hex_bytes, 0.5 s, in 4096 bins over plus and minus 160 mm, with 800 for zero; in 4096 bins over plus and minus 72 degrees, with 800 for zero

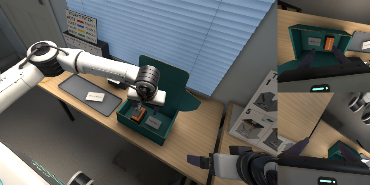R 253 475 127, 3 94 34, -100 0 9, 128. L 53 534 354, 6 97 24, -97 0 24, 76. Base. Camera 634, 3 76 65, 100 -4 0

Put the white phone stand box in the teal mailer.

8008008008008008000006D1D1676078494B43F799800800800
